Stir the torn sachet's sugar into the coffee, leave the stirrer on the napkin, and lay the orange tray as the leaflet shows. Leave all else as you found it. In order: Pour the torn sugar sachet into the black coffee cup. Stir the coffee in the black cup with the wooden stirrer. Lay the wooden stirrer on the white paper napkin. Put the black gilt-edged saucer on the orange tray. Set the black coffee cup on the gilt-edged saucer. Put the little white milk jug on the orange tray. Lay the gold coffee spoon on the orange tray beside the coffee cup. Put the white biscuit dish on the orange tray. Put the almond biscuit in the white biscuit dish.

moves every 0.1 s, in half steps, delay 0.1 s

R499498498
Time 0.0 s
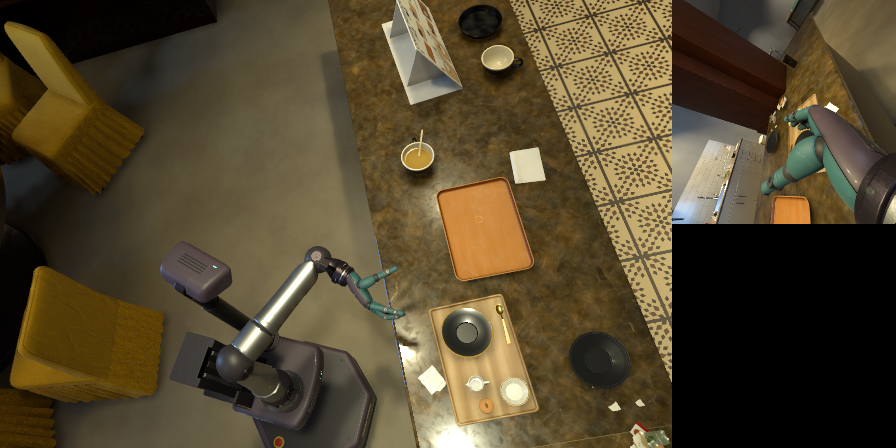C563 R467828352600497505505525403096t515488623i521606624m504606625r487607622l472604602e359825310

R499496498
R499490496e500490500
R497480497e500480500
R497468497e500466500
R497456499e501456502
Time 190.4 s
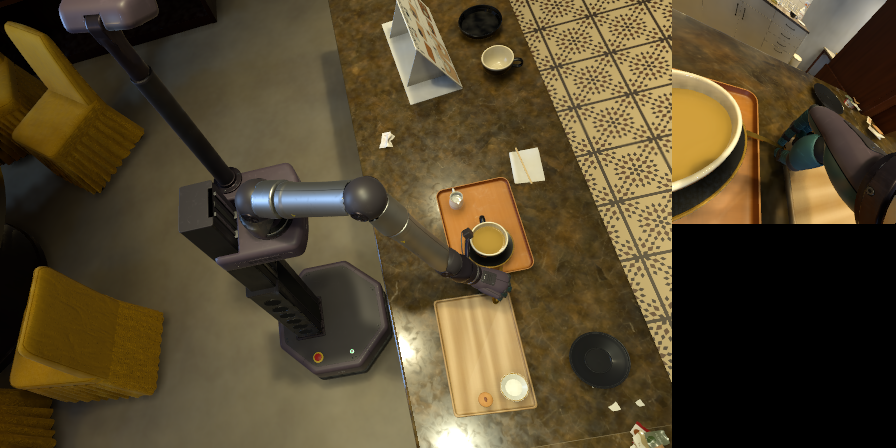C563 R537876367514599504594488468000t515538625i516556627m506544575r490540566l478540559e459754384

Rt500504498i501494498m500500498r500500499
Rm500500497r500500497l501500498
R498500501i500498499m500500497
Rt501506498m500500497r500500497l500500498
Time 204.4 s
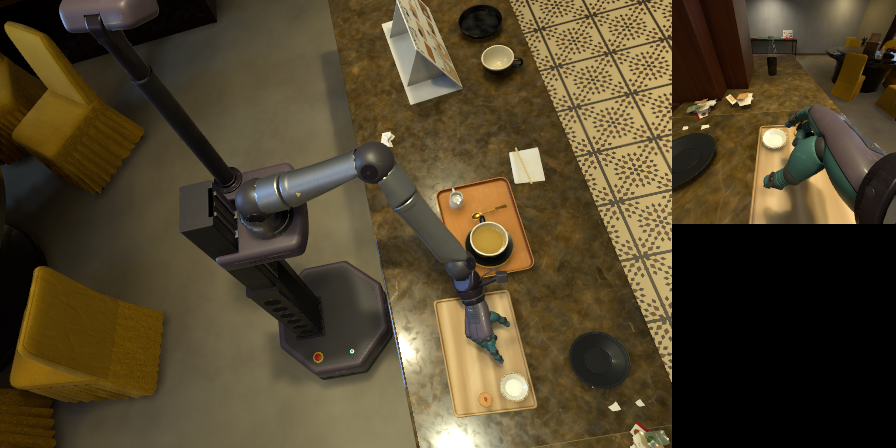C563 R532853318553580471470486406060t515496624i514597625m506544574r490540566l479539560e464757404

R497548413524522506500
R498544443517516504500
R496532472
hold
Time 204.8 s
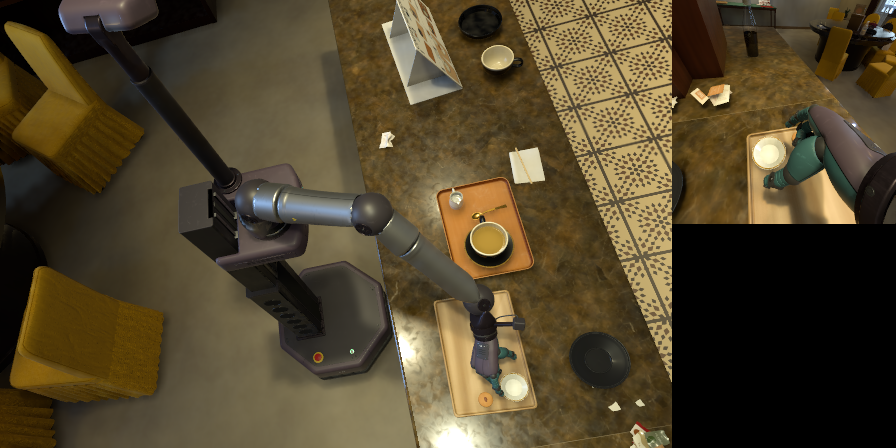C563 R533863300545586477455500411060t515496624i514597625m506544574r490540566l479539560e461767376

hold
R498498501500500500500
hold
R498498501
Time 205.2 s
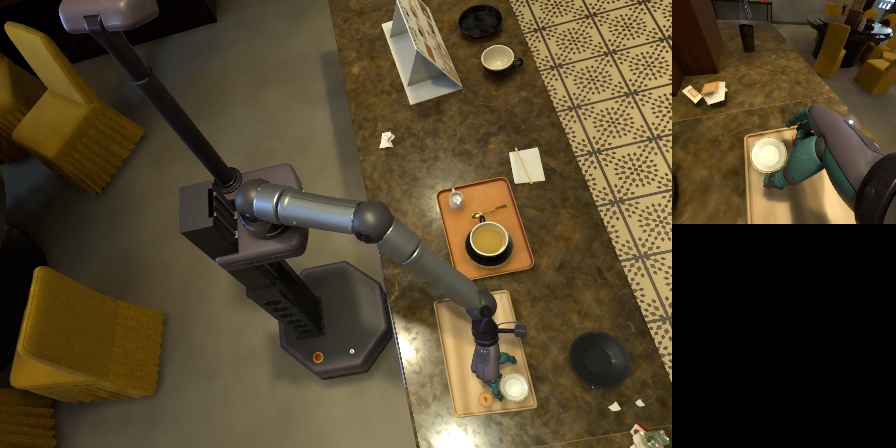C563 R532864299545586477455500411060t515496624i514597625m506544574r490540566l479539560e461767376

R498500501
R507508497
R519522493
R522538492
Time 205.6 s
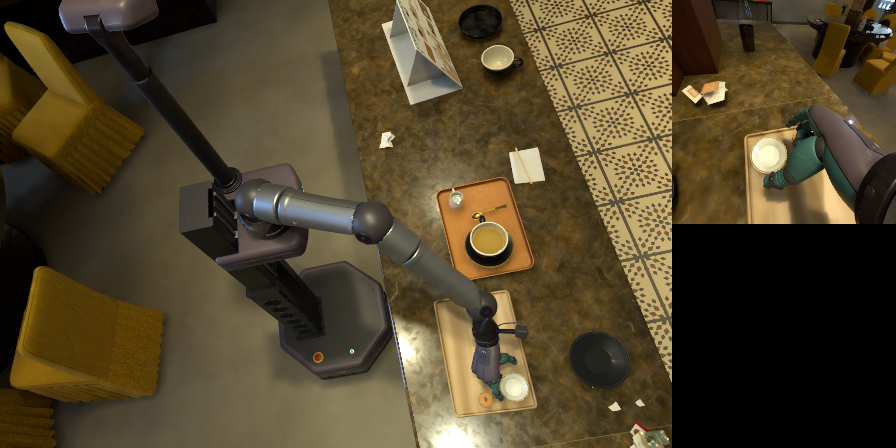C563 R533864299545587477455500411060t515496624i514597625m506544574r490540566l479539560e461768375

R521550492
R513552495
R504548499
R498536501
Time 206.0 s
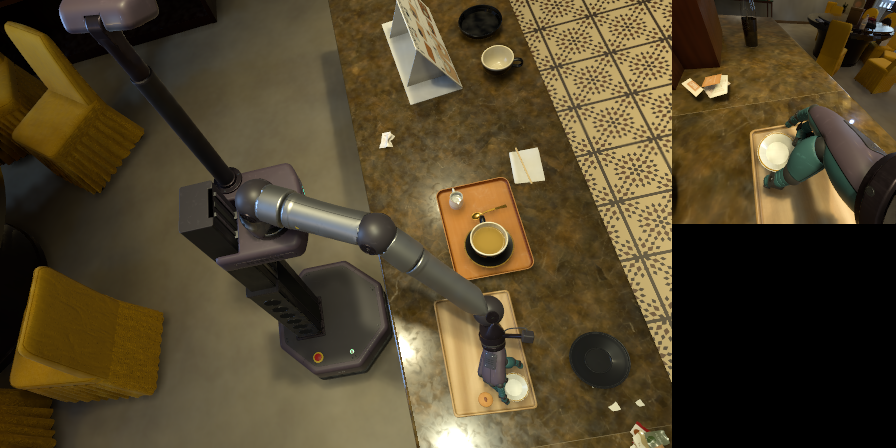C563 R537873297544587478455500411060t515496624i514597625m506544574r490540566l479539560e461781372

R498524501
hold
R498502501
hold
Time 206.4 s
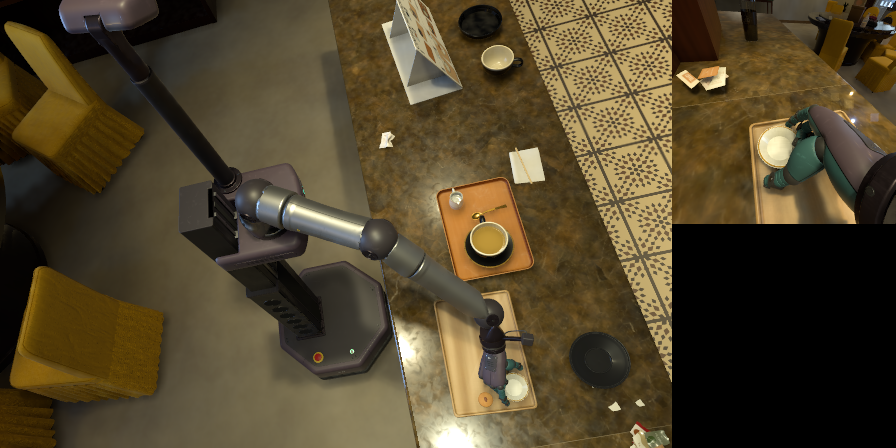C563 R537877297545587477455500411060t515496624i514597625m506544574r490540566l479539560e461785372

hold
hold
hold
R498498505
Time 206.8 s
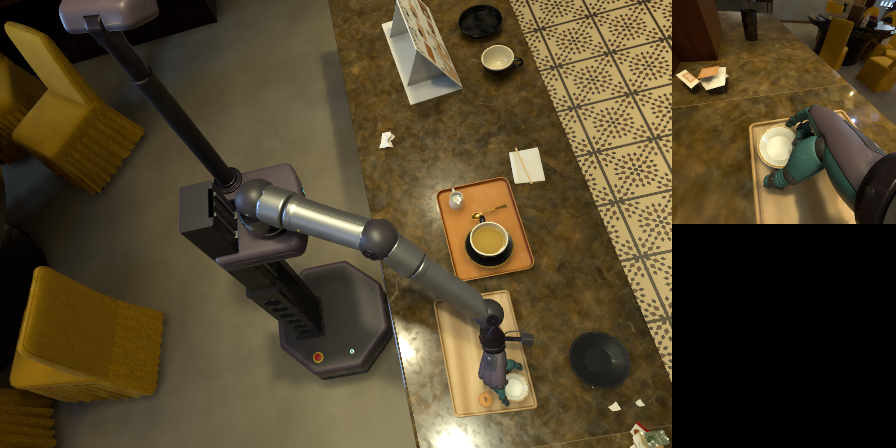C563 R537877297545587477455500411060t515496624i514597625m506544574r490540566l479539560e461785372

hold
hold
hold
hold
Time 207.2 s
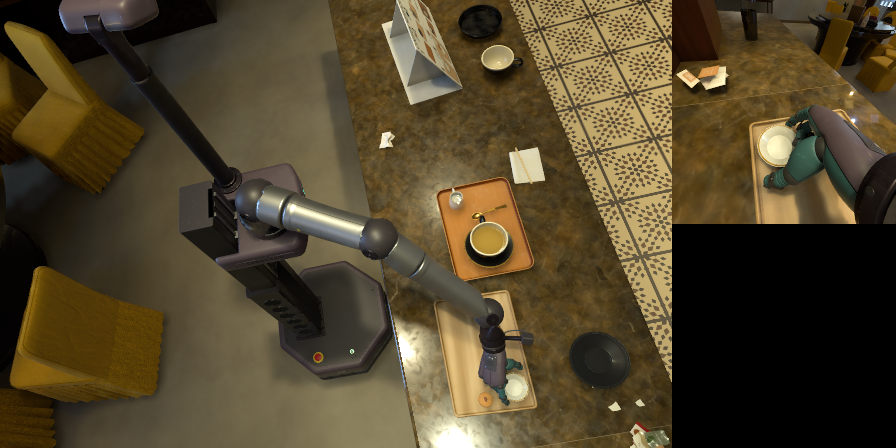C563 R537877297545587477455500411060t515496624i514597625m506544574r490540566l479539560e461784372

Rt500505500i500494500
hold
Rt500505500i500494500
Rt500504500i501494500
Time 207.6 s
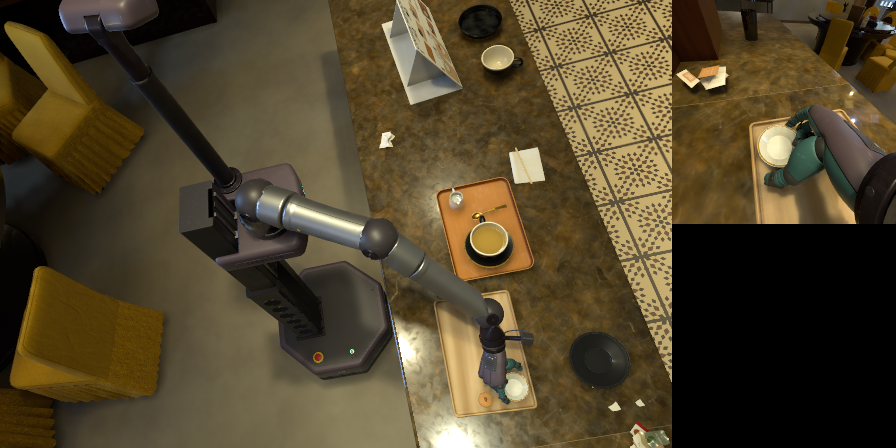C563 R537877297545587477455500411053t515500624i514592625m506544574r490540566l479539560e461784372

Rt500505500i501494500
Rt500505500i500494500
Rt500504500i500494500
Ri500496500
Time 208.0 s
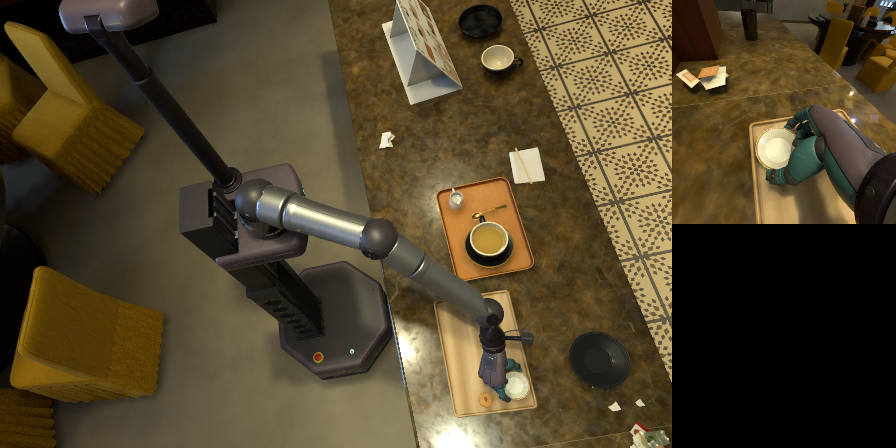C563 R537877297545587477455500411046t515504624i515586625m506544574r490540566l479539560e461784372

Rt501509500i501491500m500499498r500500498l500500498
Rt501515500i501486500m500500497r500500497l501500497
Ri501485500m500500497r500500497
Rt500516499i501484499m500500497r500500497l501501497
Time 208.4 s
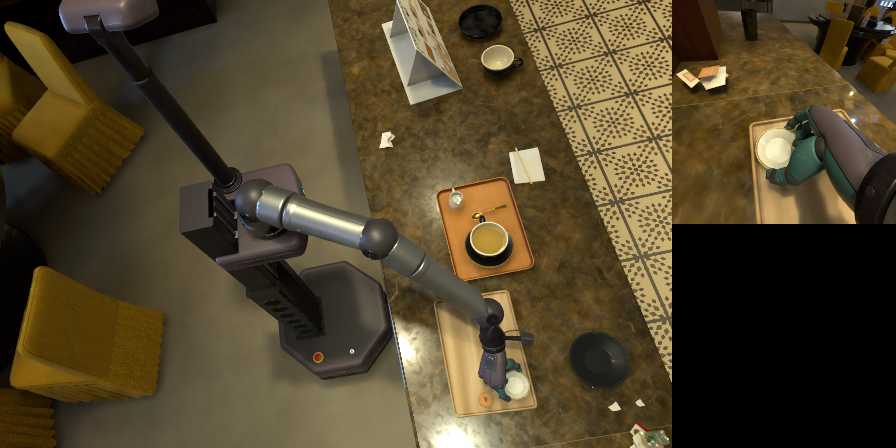C563 R537878297545587477455500411043t515506624i515584625m506544571r490540564l479539557e461784372

Rm500500497r500500497
Rm500500497r500500497l500500498
Rm500500497r500500497l500500498
hold
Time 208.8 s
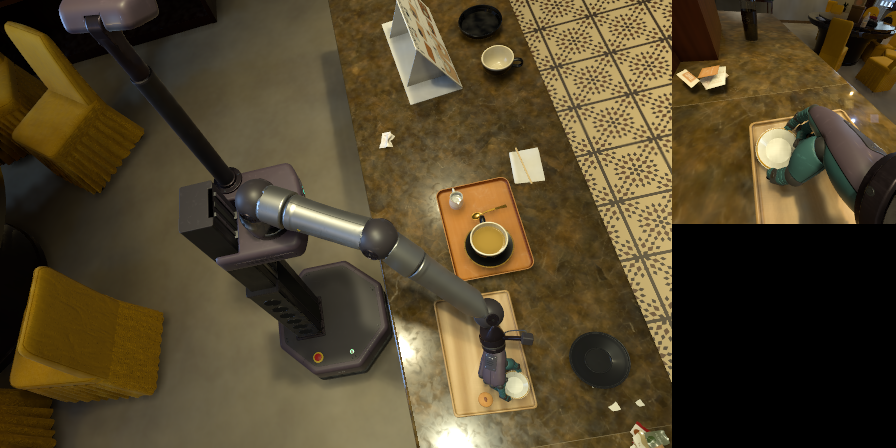C563 R537878297545587477455500411043t515506624i515583625m506544568r490540561l479540555e461784372

R497484503t501516500m500500497r500501497l500501498e504490511
R497464503e502470512
R504438518500494500500
R514422542500482500500m500501498r500501499l500501499
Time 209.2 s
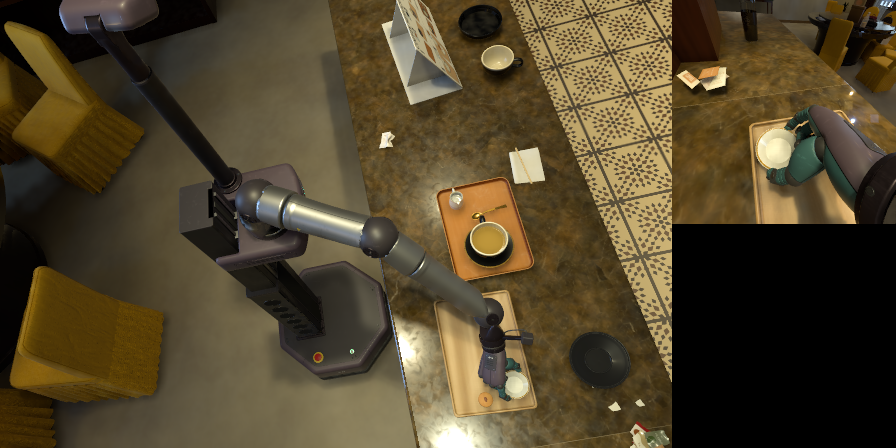C563 R537876297545587477455500411043t515506624i515583625m506544565r490541557l479541552e462783373

R527418573500470500500
R536422602500458500500
R542430623500452500500r499501499
R542438634500448500500e495414566
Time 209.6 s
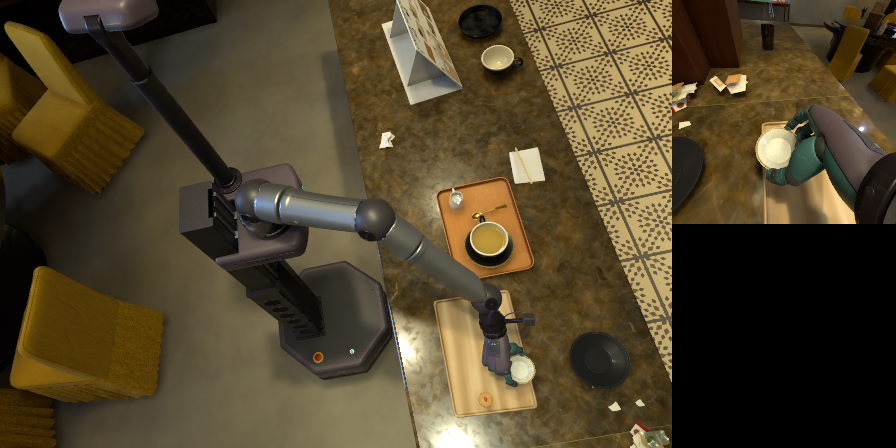C563 R542861310548587486472500404043t514506624i515583625m506545563r490542557l478542551e461762382

R541444638500446500500e492426565
R538450640500446500500e489434562
R534454641500444500500e487440556
R531458644500444500500e486446552
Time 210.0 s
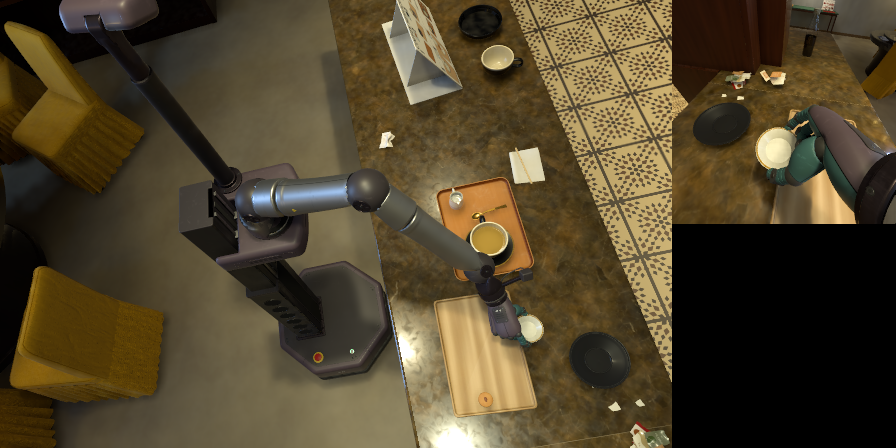C563 R549853332550587500500500400043t514506624i515583625m506545563r489542556l478542551e460753390

R527460646500446500500e485452551
R523464647502446499500e483458547
R520466649502446499500e483462545
R516470650502444499500e483468541
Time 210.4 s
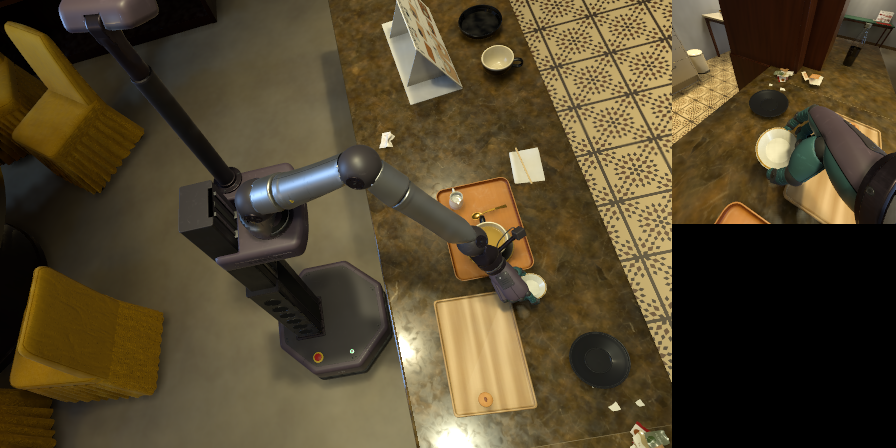C563 R554846358547587516532500405043t514506624i515583625m506545563r489542556l478542551e458744400

R510476652500444500500e486472535
R506480652500444500500e487476528
R501486651501444502500e488482526
R495494651502442499500e494490524
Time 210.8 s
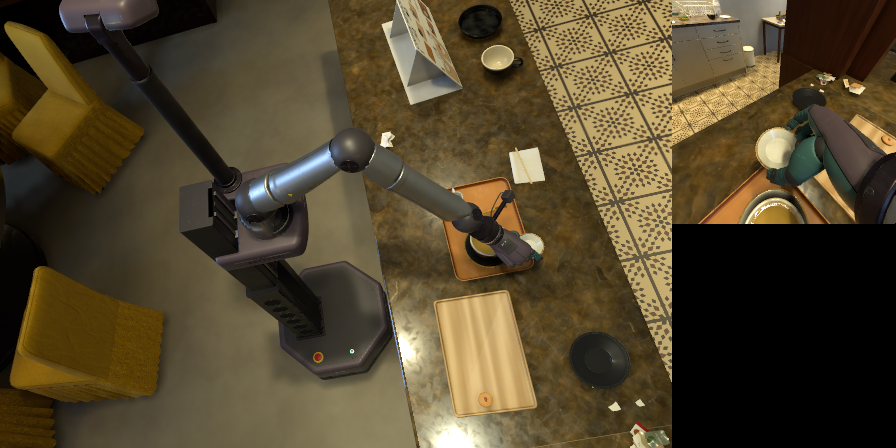C563 R556842384540587530561500421043t514506624i515583625m506545563r489542556l478542551e455738407

R489504652502440499500e499498526
R483514647502438499500
R476530640500438500500
R467546628500438500500
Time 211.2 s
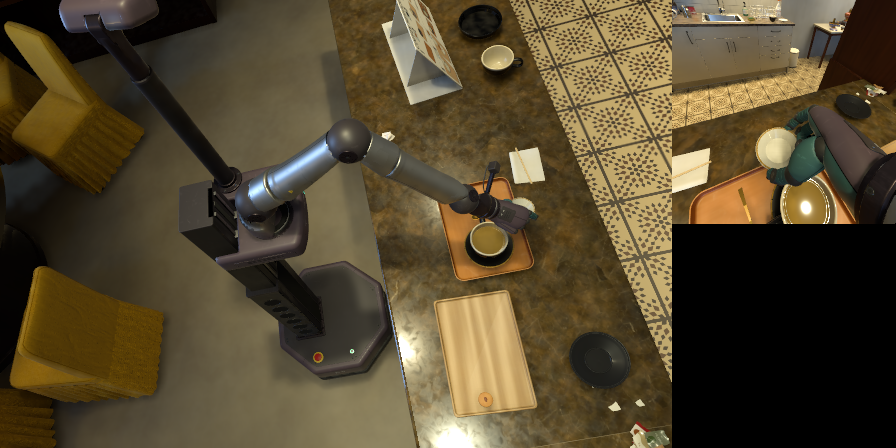C563 R555842411526587542585500447043t514506624i515583625m506545563r489542556l478542551e454737412

R458564616500440500500
R451580602502442499500
R448588584502448499500
R452590561502456499500
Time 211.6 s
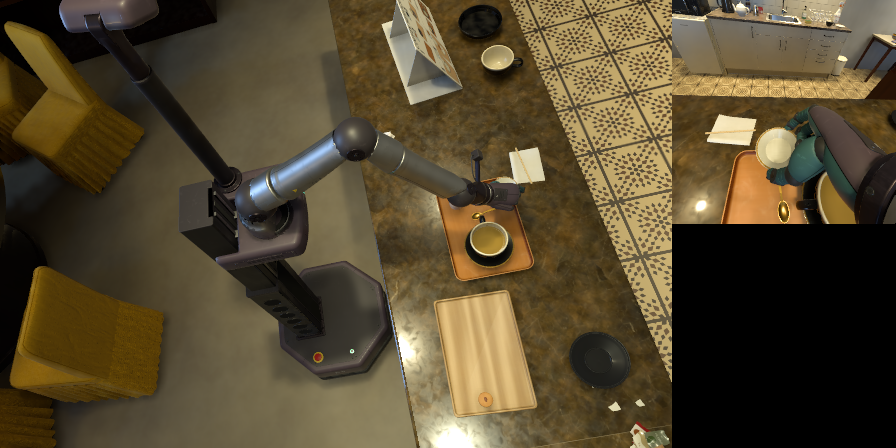C563 R547854435507587549599500485043t514506624i515583625m506545563r489542556l478542551e458745416

R462582540502468499500
R472570523500478500500
R483550511500488500500
R491528504
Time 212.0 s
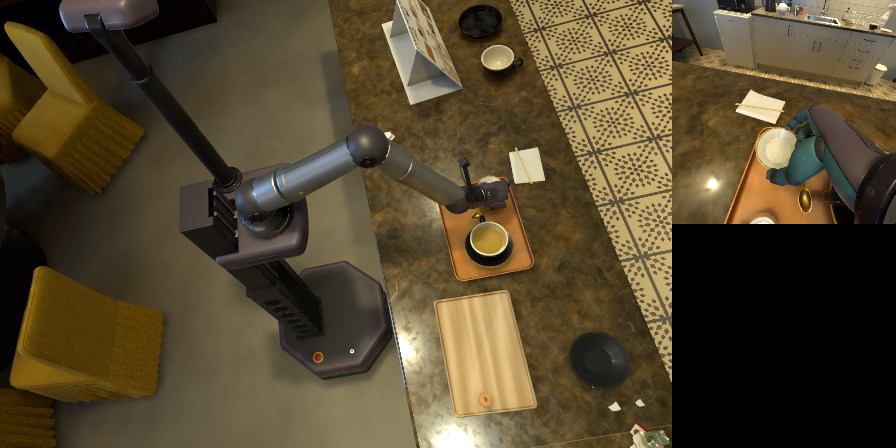C563 R541867442498587550600500503043t514506624i515583625m506545563r489542556l478542551e462752416

R494510500
hold
hold
hold
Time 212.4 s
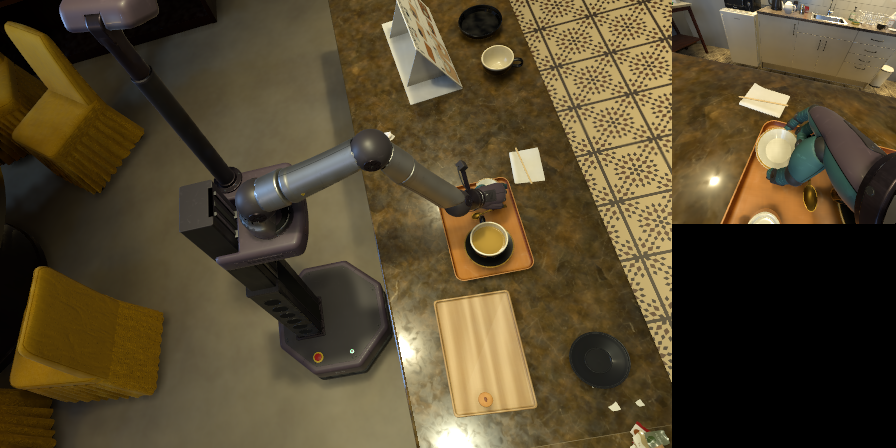C563 R539871442497587550600500505043t514506624i515583625m506545563r489542556l478542551e463755416

hold
hold
R499498496
hold
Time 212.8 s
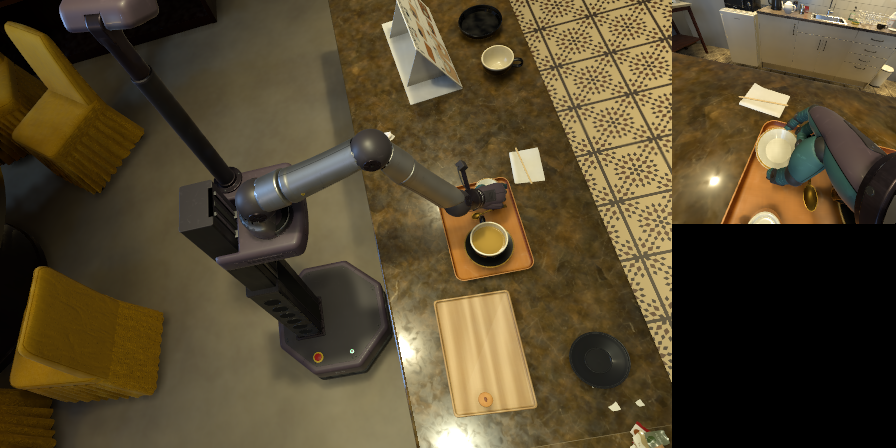C563 R539871442497587550600500505043t514506624i515583625m506545563r489542556l478542551e463755416

hold
hold
hold
R497510497
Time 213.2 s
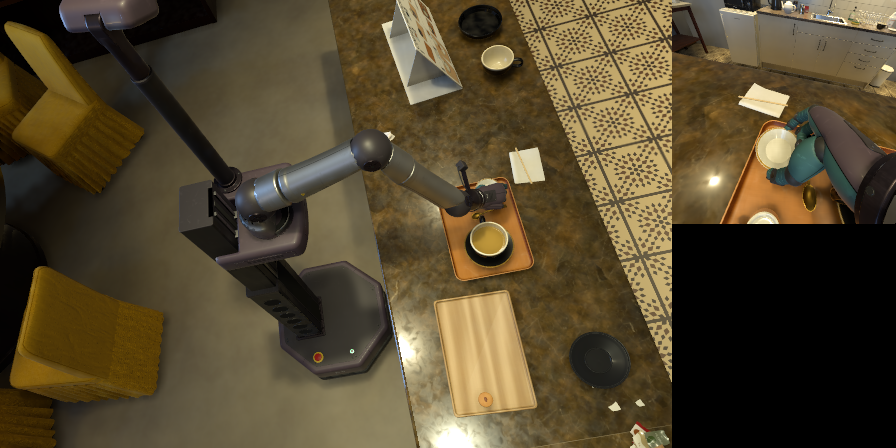C563 R540871442497587550600500505043t514506624i515583625m506545563r489542556l478542551e463755416

R497522497
R497532497
R499532498
R499528498
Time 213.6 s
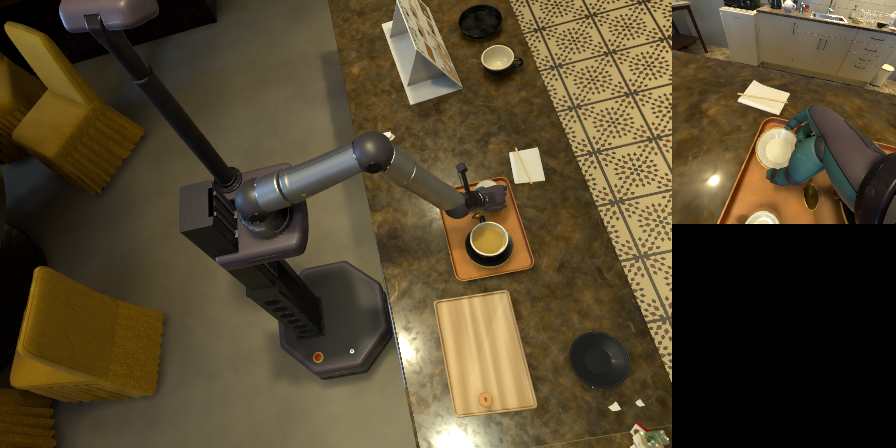C563 R540875442497587550600500505043t514506624i515583625m506545563r489542556l478542551e464759415

R497520499
R497510499
hold
hold
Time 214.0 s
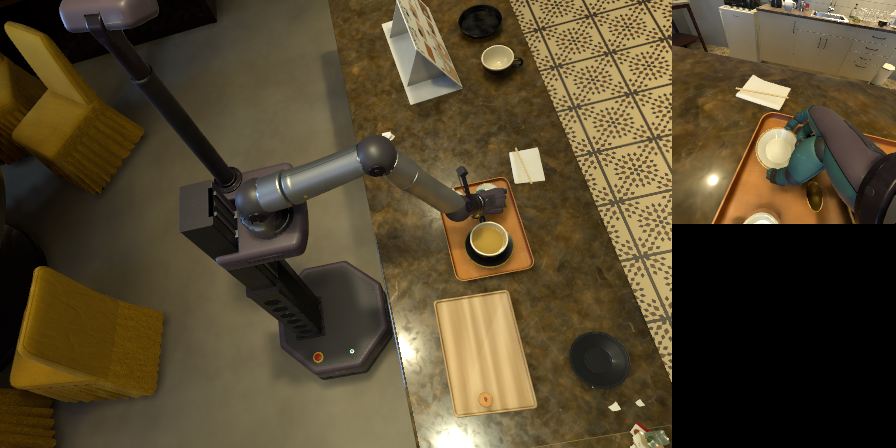C563 R540878442497587550600500505043t514506624i515583625m506545563r489542556l478542551e465761415

hold
Rt501508500i500493500
Rt499500500i500499500
Rt500498500i500502500
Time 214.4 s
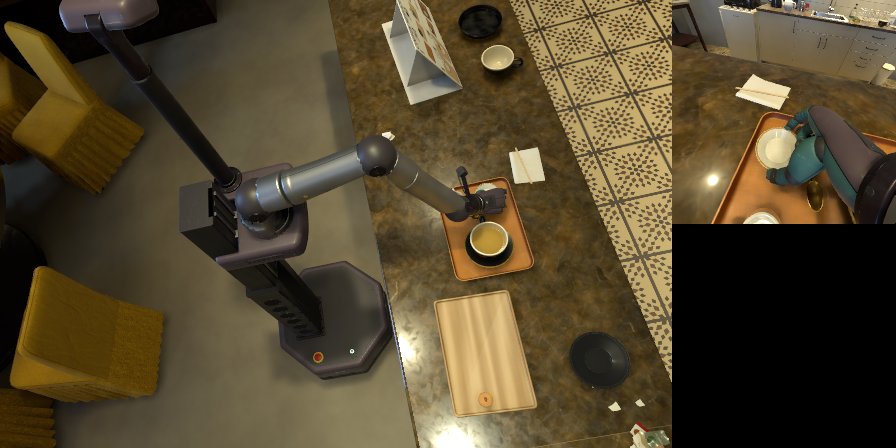C563 R540878442497587550600500505044t515505624i515584625m506545563r489542556l478542551e465761415

Rt500496500i500504500
Rt500493500i500510500m500499503r500499502l500499501
Rm500499507r501497503l500500503
Rt500499500i500505500m500498507r500499506l500499504
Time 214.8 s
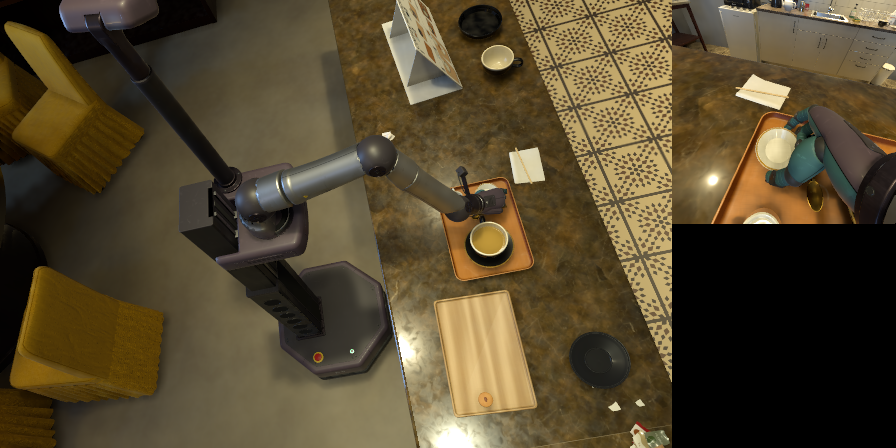C563 R540878442497587550600500505054t515499624i515592626m506544565r490541557l478541552e465761415

Rm500500506r500500504
Rm500500504r500500503l501497504
Ri500499500m500501503r500500502l501498503
Rm500500502r500500502l501499503
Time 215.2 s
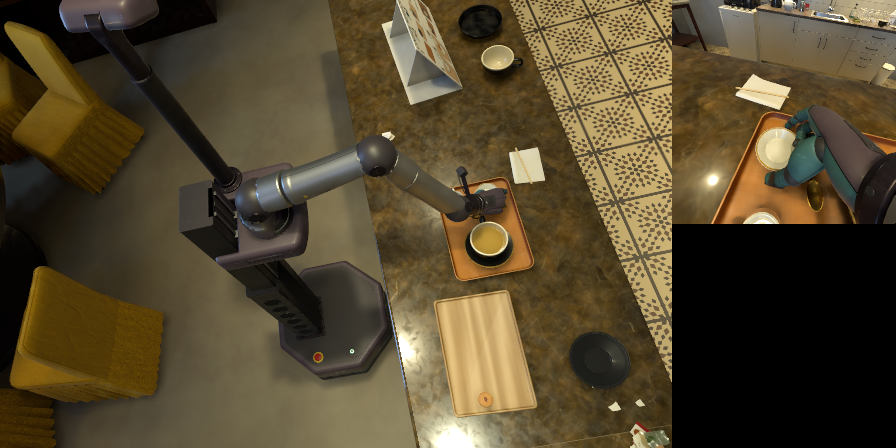C563 R540878442497587550600500505054t514499624i515594625m506543572r490540562l478540556e465761415

Rr500500502
Rm500500501r500500502
Rr500500502
R499490498
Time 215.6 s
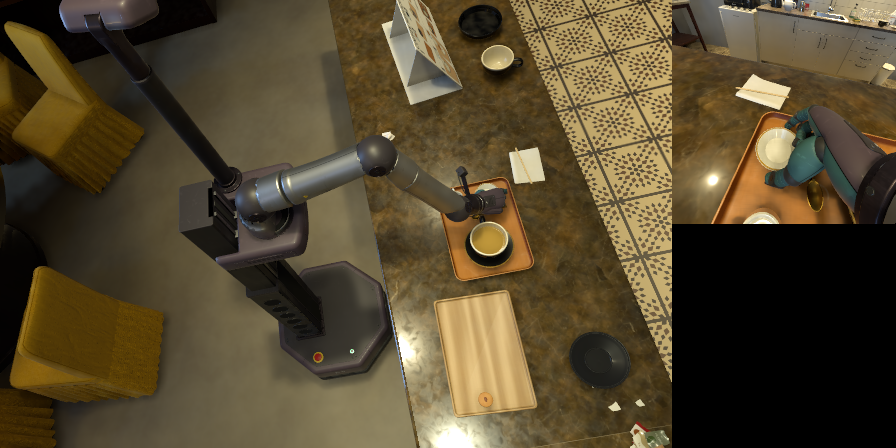C563 R540878442497587550600500505054t514499624i515593625m506543574r490540565l479539559e465761415

R497478499
R497458499
R497440499e484456508
R497430499
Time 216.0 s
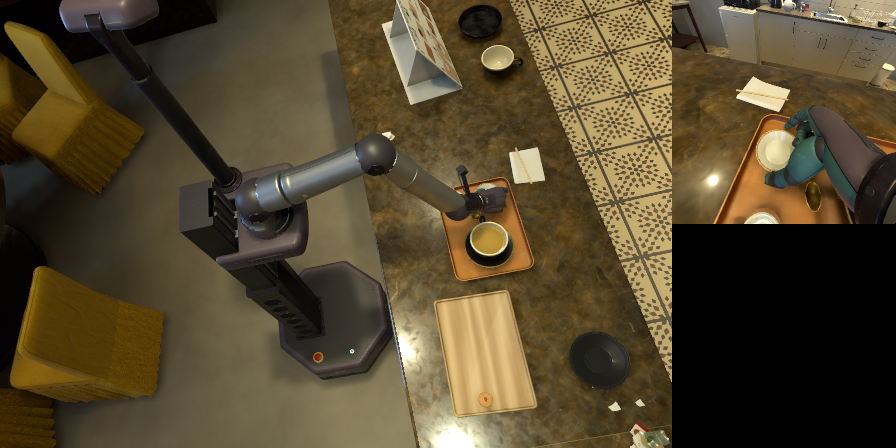C563 R540874442497587550600500505054t514499624i515593625m506544574r490540566l479539559e464757416

R497434499
R497452499
R497472499
hold
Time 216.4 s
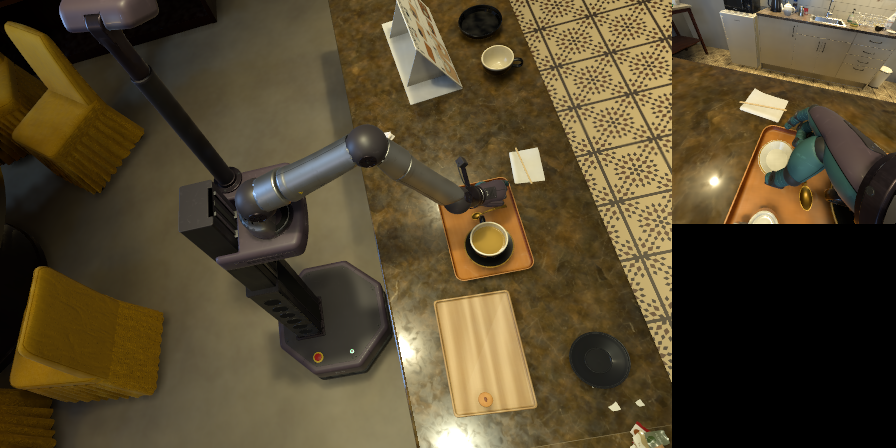C563 R540864442497587550600500505054t514499624i515593625m506544574r490540566l479539559e461750416

hold
hold
hold
hold
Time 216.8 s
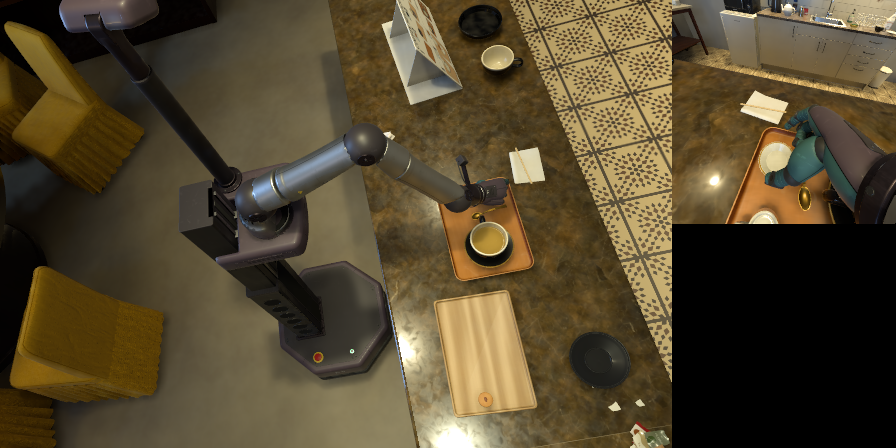C563 R540863442497587550600500505054t514499624i515593625m506544574r490540566l479539559e461749416

hold
hold
hold
Ri500501500
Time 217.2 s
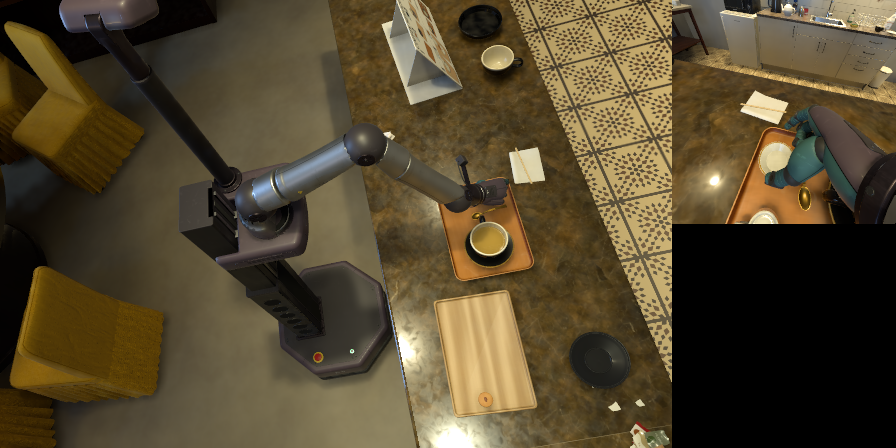C563 R540863442497587550600500505054t514499624i515593625m506544574r490540566l479539559e461749416

Rt500498500i500503500
Rt500494500i500507500
Rt501491499i501509498
Rt501491499i501508498
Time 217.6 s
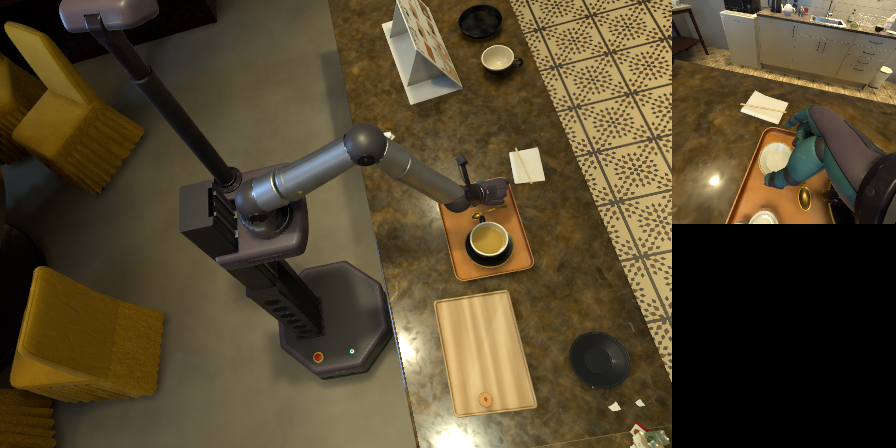C563 R540863442497587550600500505059t514497624i515598626m506544574r490540566l479539559e461749416

hold
hold
hold
hold
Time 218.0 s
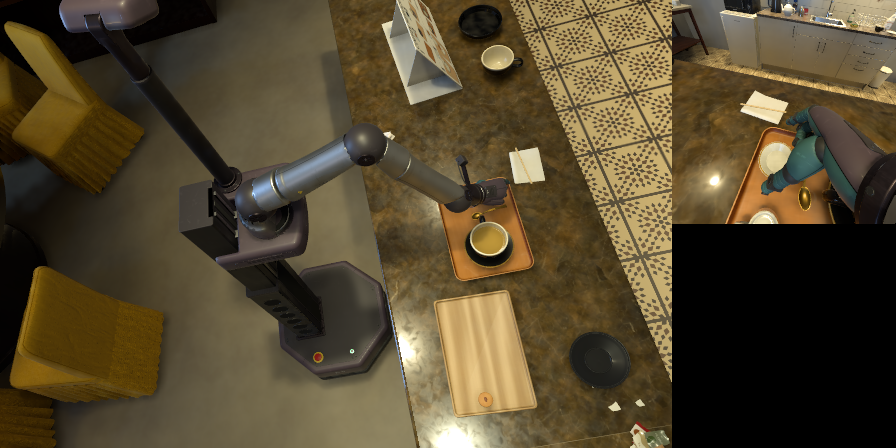C563 R540863442497587550600500505070t515488623i516603625m506544574r490540566l479539559e461749416

R501476491505500496500t500513502i500492501
R506450481509502495500t500516500i500488501
R511424451515508490500t500514498i500490500
R513416420520518486500t500509493i500495498
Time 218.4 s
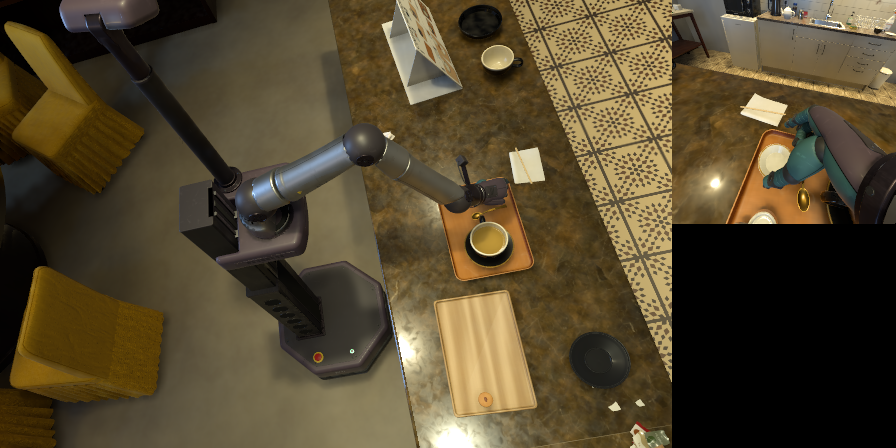C563 R540858440499585552600498504051t515502624i516592627m506544574r490540566l479539559e459746414

R511426382520530486500t500511486i499493489
R507442360517542487500t500510485i500489482e480468446
R500464346512550493500t500504491i501491484
R495480344507554497500t500502496i501498493
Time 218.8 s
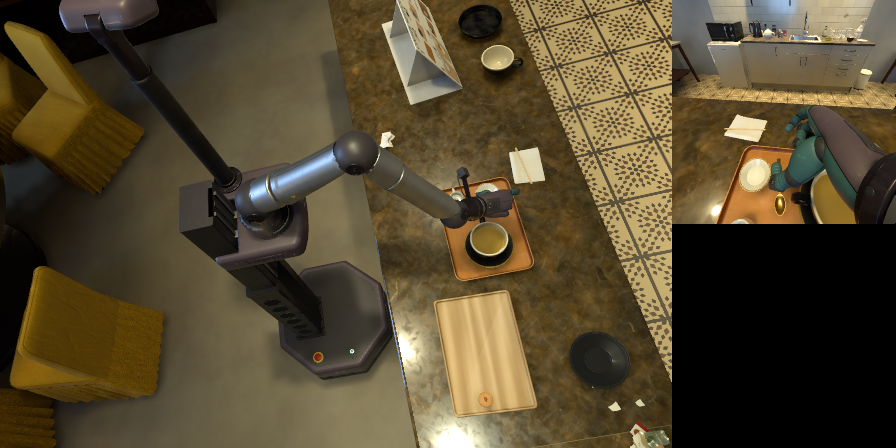C563 R543846421516579560598491485032t516515609i515579612m506544574r490540566l479539559e455739404

R489494342504554500500t500502499i500500501
R487502340503554501500t500505499i500497501m500500498r500500498l500501499
R483508342501552504500t500501500i500498499m500500499r500501500l500501500
R479510343500548506500t500499500i500500498m500500501r500500501l500500501
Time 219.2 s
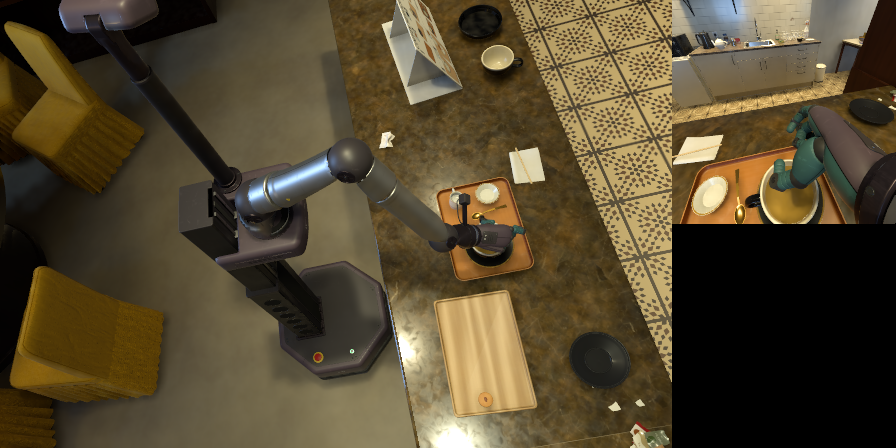C563 R543845393535577554589492454027t516518607i516577609m506544573r490540565l479539559e454738398

R478512344499544509500m500500501r500500501
R476514345499540509500
R473518343499536509500e497516446
R469518345497532510500e495518436
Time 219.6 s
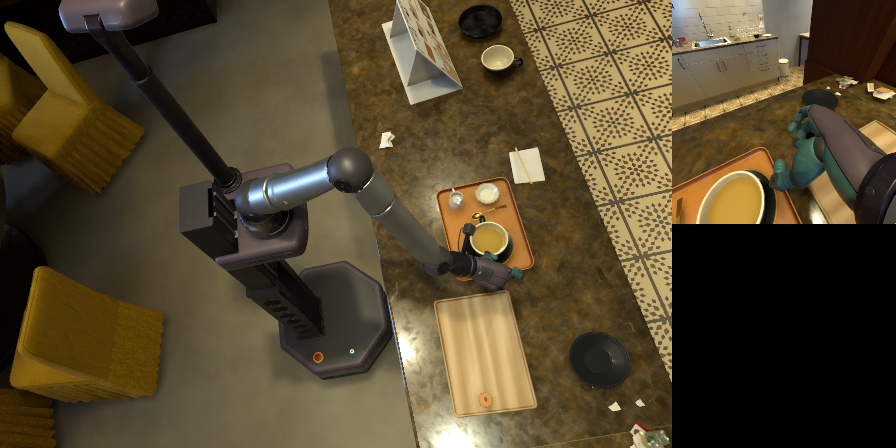C563 R540848366544579544574496433029t516516607i516578608m506544574r490540566l478539560e454740391

R466518346495526510500e490520427
R462520348495518510500
R458524349494510513500
R456522350492504514500
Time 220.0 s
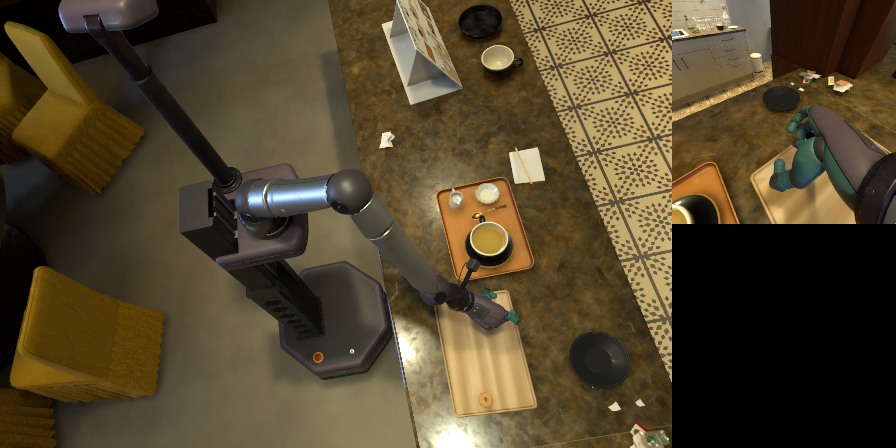C563 R536851342545582536564498424029t516516607i516578608m506544574r490540566l478539560e452742381

R452524349490496514500
R448524351490490514500
R443530355489482515500
R441532360486478514500e494578438
